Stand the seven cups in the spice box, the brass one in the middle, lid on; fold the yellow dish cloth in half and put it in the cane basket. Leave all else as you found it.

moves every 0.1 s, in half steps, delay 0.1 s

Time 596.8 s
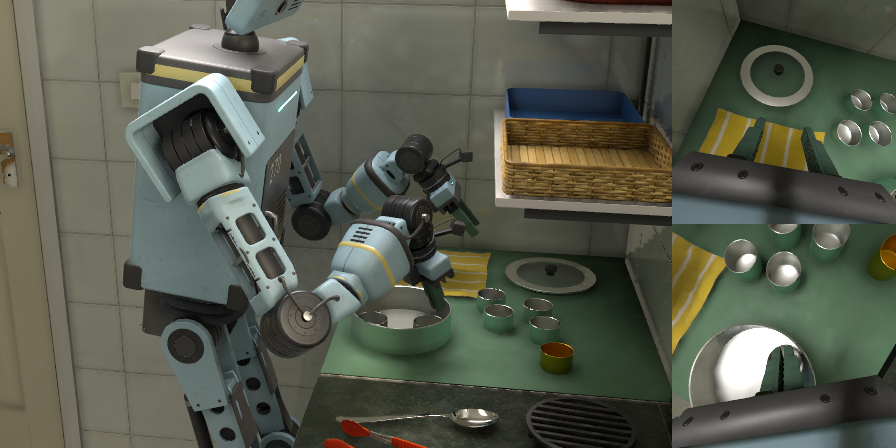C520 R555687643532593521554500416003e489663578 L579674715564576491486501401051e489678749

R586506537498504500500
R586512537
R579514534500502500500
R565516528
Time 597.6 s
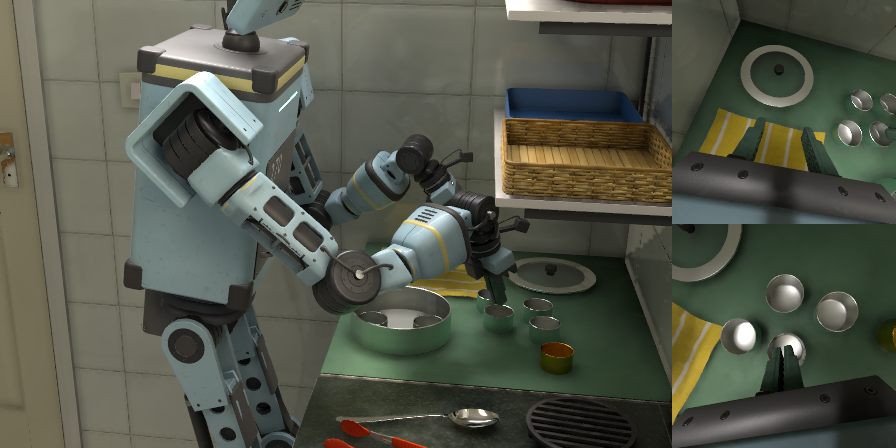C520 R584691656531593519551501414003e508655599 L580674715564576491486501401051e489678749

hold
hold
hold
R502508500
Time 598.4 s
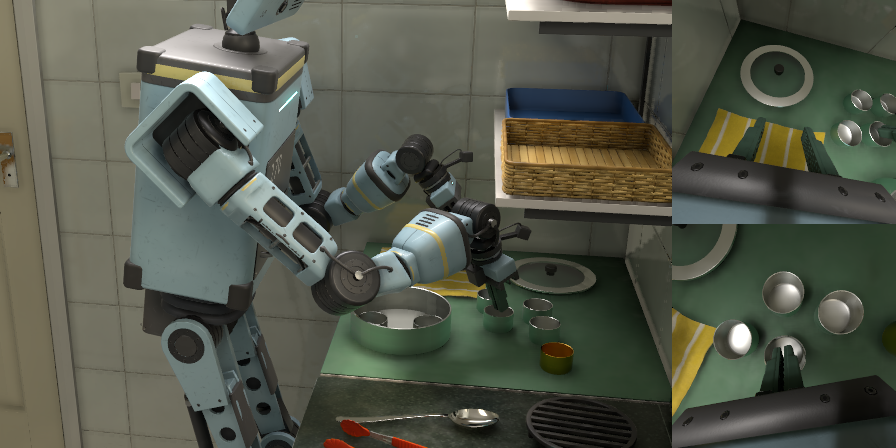C520 R585695656531593519551500414003e508655600 L580674715564576491486501401051e489678749

R500520500500500500534
R500510500
R500506500
hold
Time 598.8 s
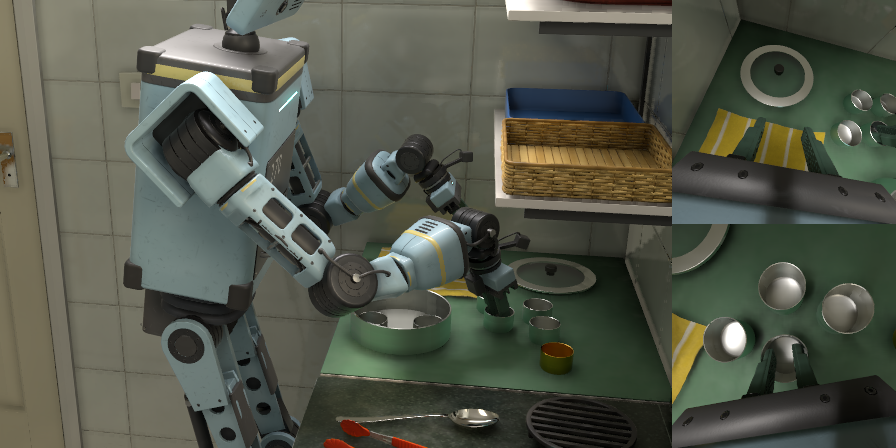C520 R585699656531593519551500414024e506657600 L579674715564576491486501401051e489678749

hold
hold
hold
R498490498500496500500
R496474500500492500500
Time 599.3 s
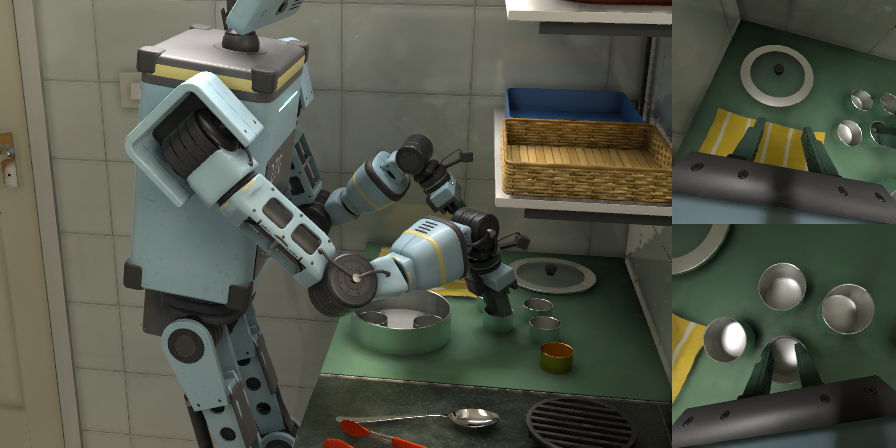C520 R585699656531593519552500414030e506657600 L579674715564576491486501401051e489678749

R486446500500484500500
R466432502500478500500
R441442505500472500500
R421460506500470500500
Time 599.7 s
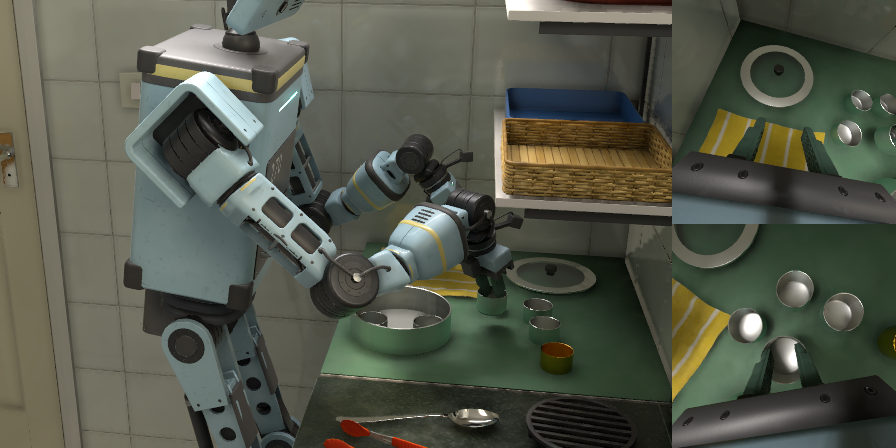C520 R580687656529593523563500422030e507655596 L580674715564576491485501401051e489678749

R406474507500470500500
R403484506500470502500
R400496508498468502500
R400502508500468500500
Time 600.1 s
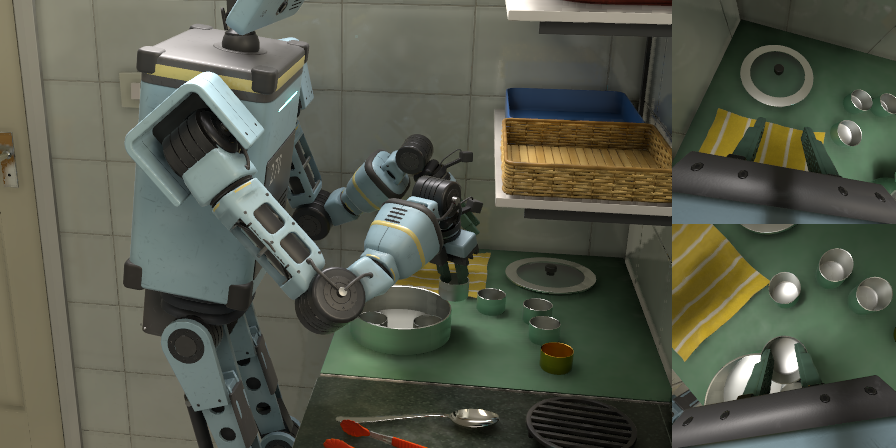C520 R560682657523593529579500438030e501659588 L579674715564576491485501401051e489678749

R396504508500468500500
R392502507500468502500
R396504508500468502500
R408504507500472500500
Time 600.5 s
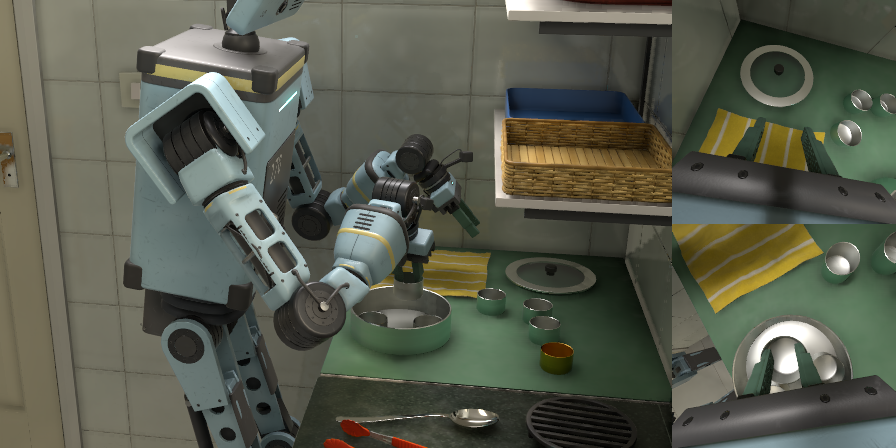C520 R540682659516593533590500456030e493662581 L579674715564576491485501401051e489678749

R433502506500480500500
R459502503500488502500
R482502502
hold
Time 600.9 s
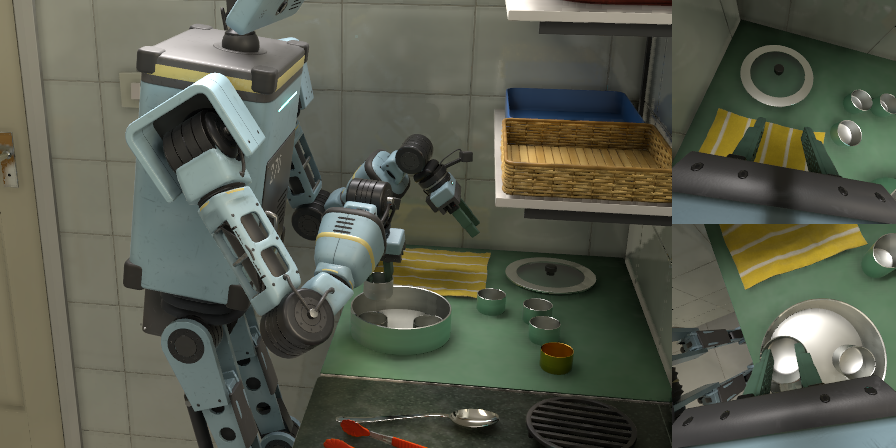C520 R524683660511593535596500472030e488664578 L579674715564576491485501401051e489678749

hold
R500500500
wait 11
R498508502
R494520501
R494536501
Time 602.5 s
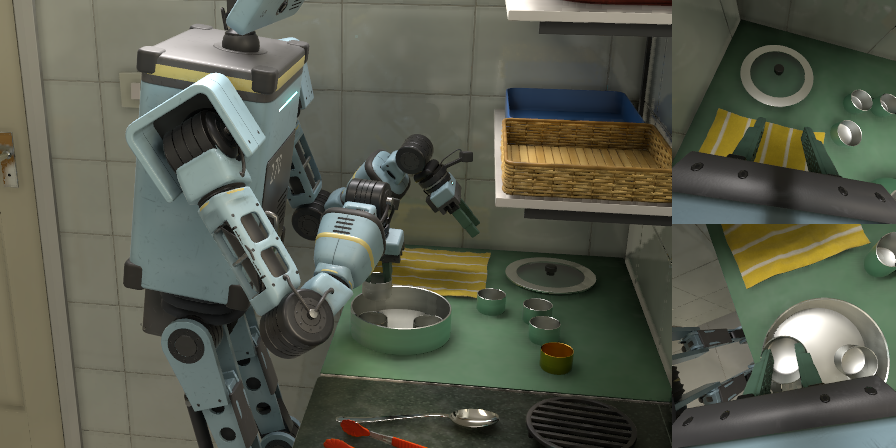C520 R524684660510593535596500471030e488664578 L580674715564576491486501401051e489678749

R496548502
R498550502
R500542500
R500532500
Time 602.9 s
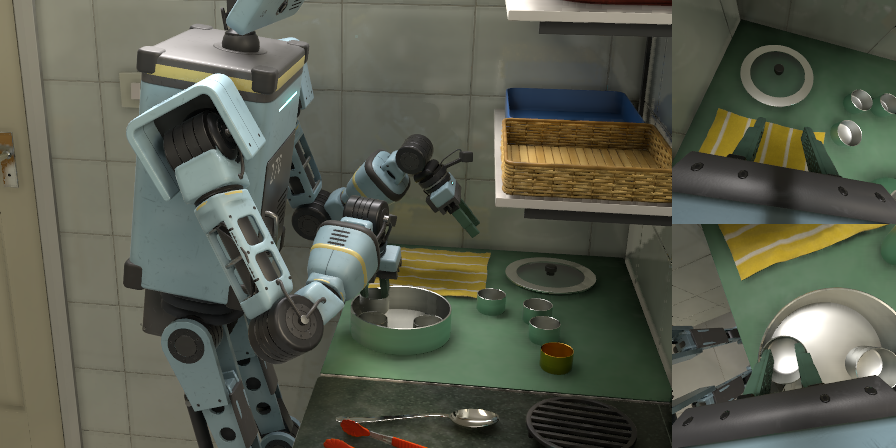C520 R523693661510593535596500472030e483666577 L579674715564576491485501401051e489678749

R500522500
R500512500
R500504500500500500490
R500506500500500500490
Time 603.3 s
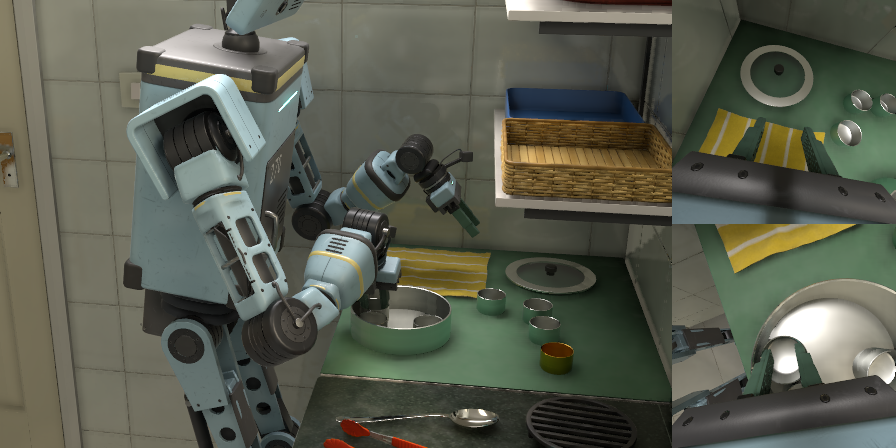C520 R523698661511593535596500472030e481667576 L579674715564576491485501401051e489678749

R500506500500500500490
R500502500500500500487
R500498500
R498488500500502500500
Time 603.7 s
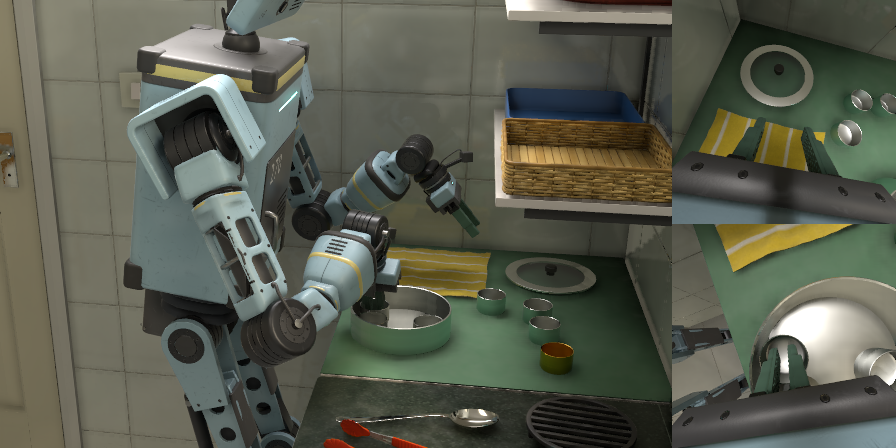C520 R523699661511593535596499472005e481667576 L580674715564576491486501401051e489678749

R498474498500506500500
R500452496500510500500
R506438497500514502500
R537454507498520502500
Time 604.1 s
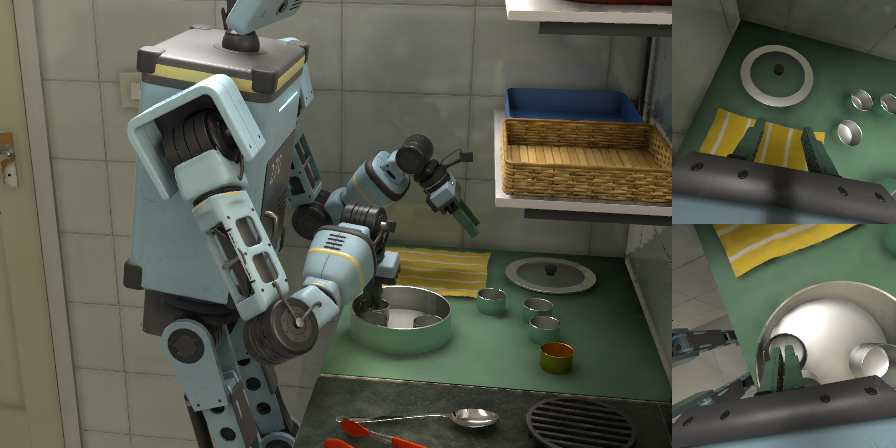C520 R522695660512593535595500469005e482667576 L580674715564576491485501401051e489678749

R572478517498524500500
R590494523500524500500
R596500526500522500500
R596502526500524500500
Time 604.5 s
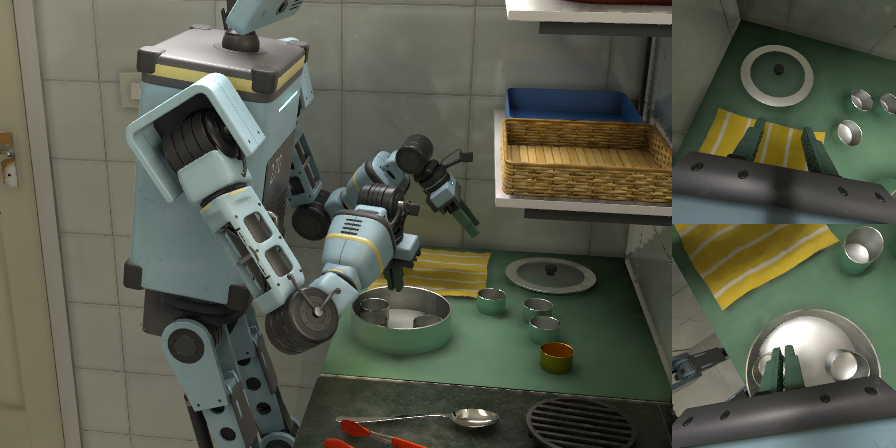C520 R536686663517593531588500452005e491665584 L580674715564576491486501401051e489678749

R594502525498526500500
R592504523498526500500
R590506523500526500500
R592508523500524500500
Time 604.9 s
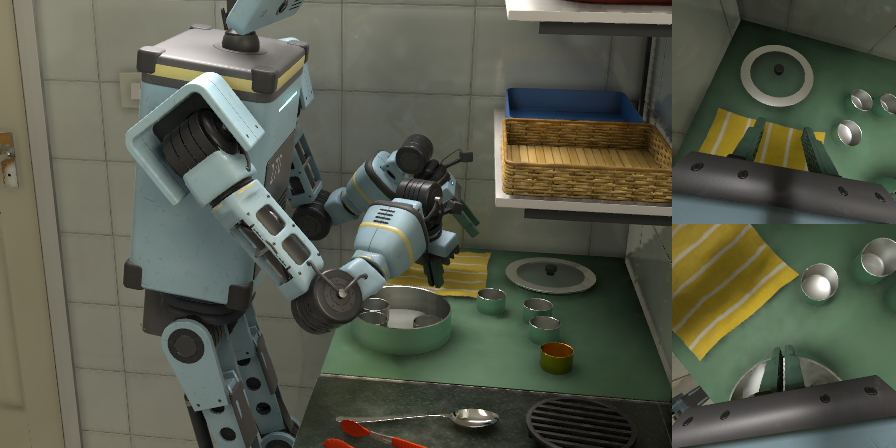C520 R556687669522594527578500437005e501661596 L579674715564576491486501401051e489678749

R592510523500520498500
R586512523500516498500
R576514519500514500500
R555510513500510500500
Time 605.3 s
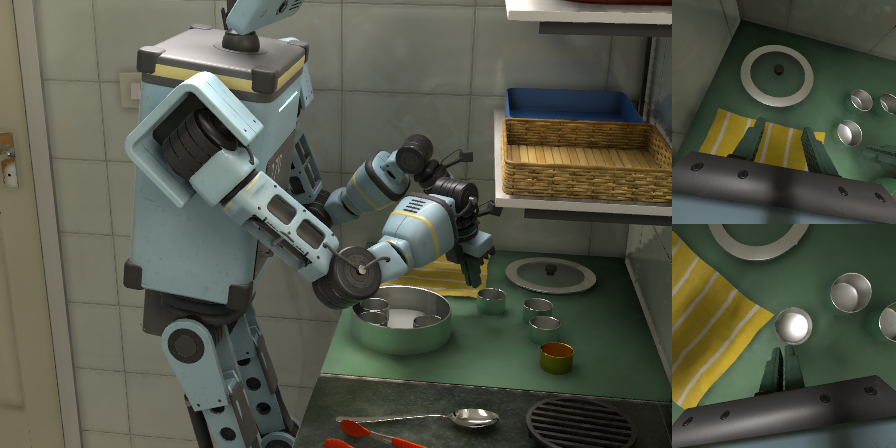C520 R573689673525594523568500426005e509655608 L580674715564576491486501401051e489678749

R534506506498506498500
R514504502
hold
hold
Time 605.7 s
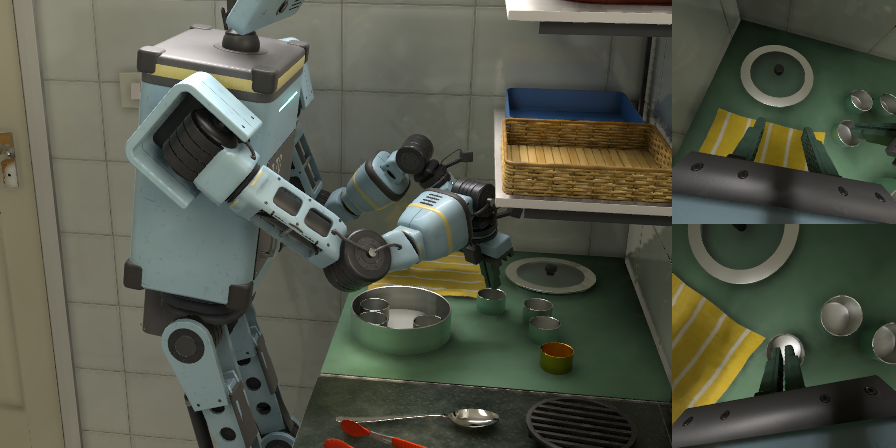C520 R584691676526594521563500422005e512651614 L580674715564576491486501401051e489678749

hold
hold
R502506500
R502516500
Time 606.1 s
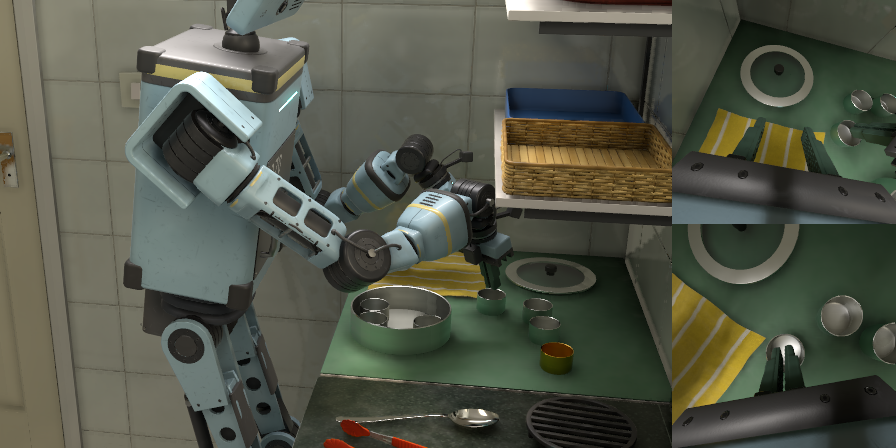C520 R584691676527594521563499422005e512651614 L580674715564576491485501401051e489678749

R500526502
R500532502
R500528500
R500520500502500500532
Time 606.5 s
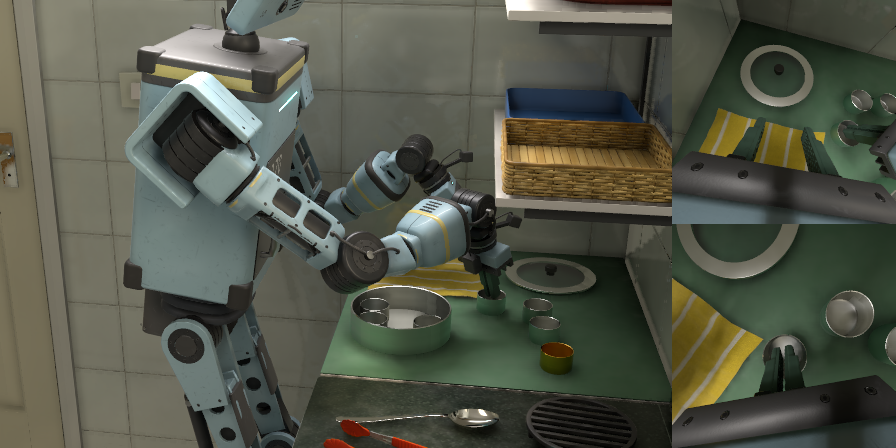C520 R584697676527594521563499422005e511652614 L579674715564576491486501401051e489678749

R500512500
R500506500
hold
R500502500
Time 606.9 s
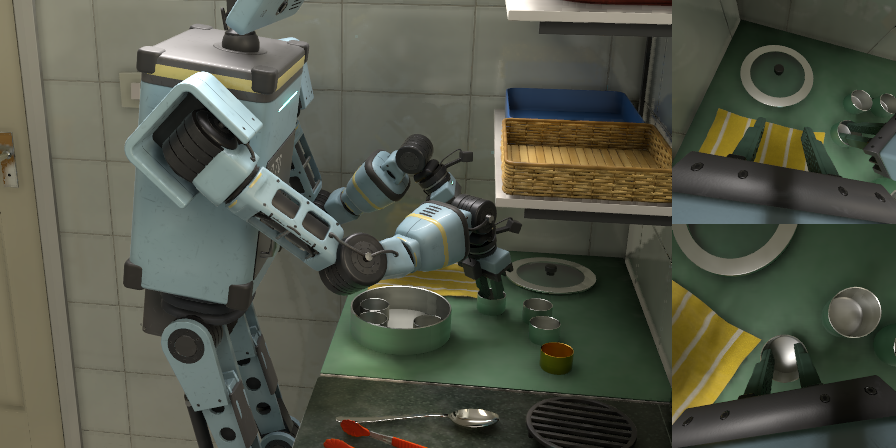C520 R584699676527594521563500422029e511653615 L579674715564576491485501401051e489678749

hold
R500500500
R498490500498498500500
R493474495498494500500
R482458484500486500500
R465452472502478500500
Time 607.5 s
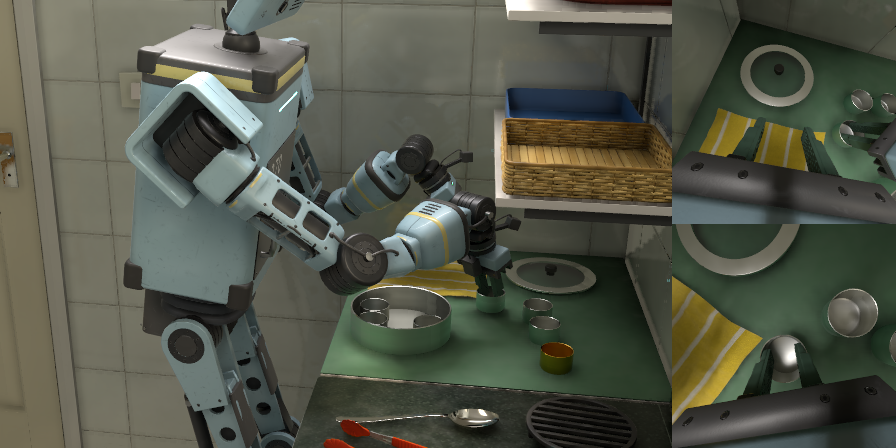C520 R583697676526594521564499424030e511653614 L580674715564576491486501401051e489678749

R447450455500476500500
R432452445500474500500
R425462440500472502500
R423476438500470502500e468510417
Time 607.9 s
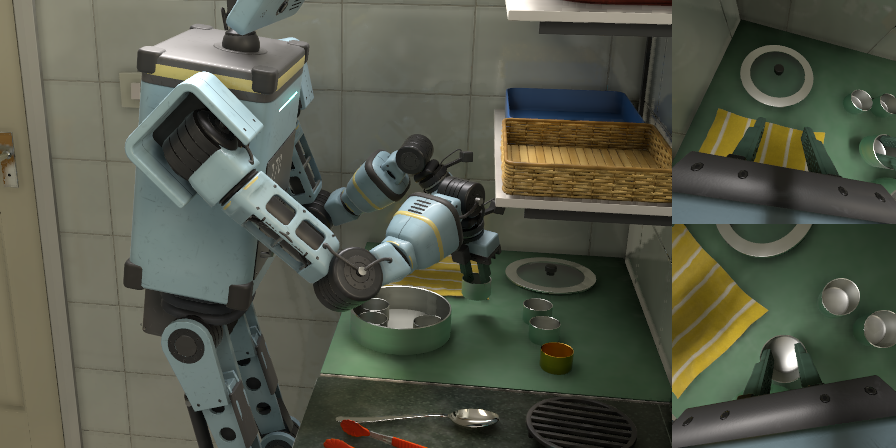C520 R573686667523594526577499436030e508655600 L580674715564576491485501401051e489678749

R421490436500468502500
R419500434500468502500
R417504434500468502500
R416504431500468500500
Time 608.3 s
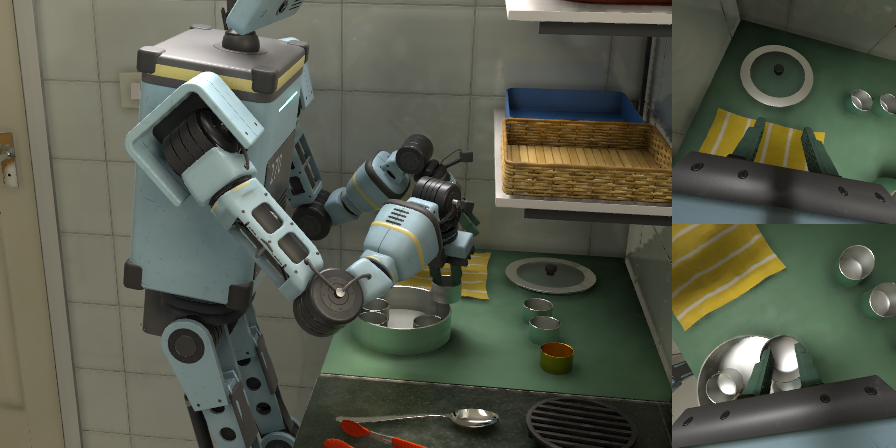C520 R556682653515594531589500455030e499658582 L580674715564576491485501401051e489678749

R419502434500470500500
R427502441500474502500
R447502457500480502500
R467504474500488502500
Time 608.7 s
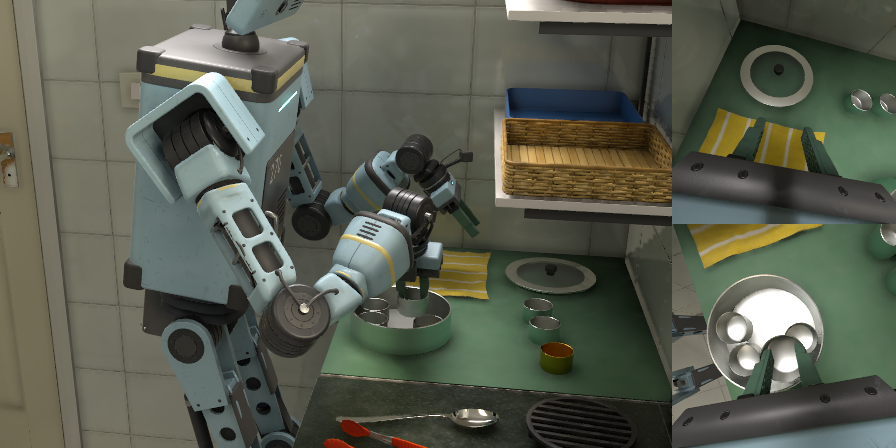C520 R538683638509594533597500476030e486657565 L579674715564576491485501401051e489678749

R485502488
hold
R500500500
hold
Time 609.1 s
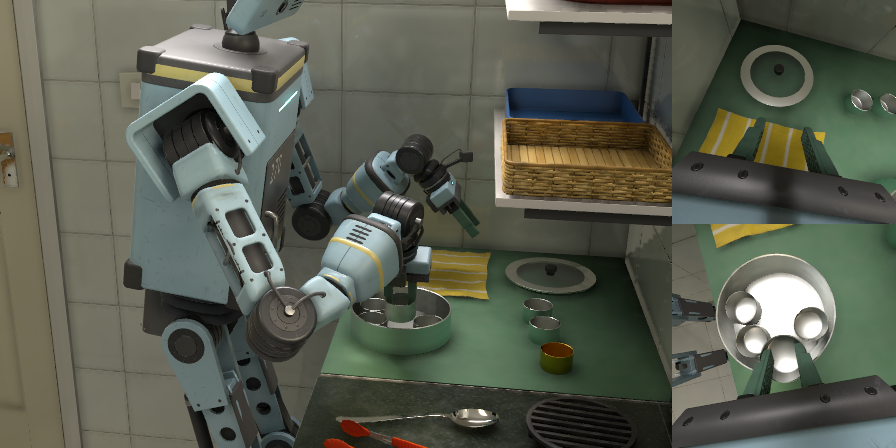C520 R534683635506594534598500481030e483656561 L579674715564576491485501401051e489678749

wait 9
R500510500
R500522500500498500500
R498538498
R498548498
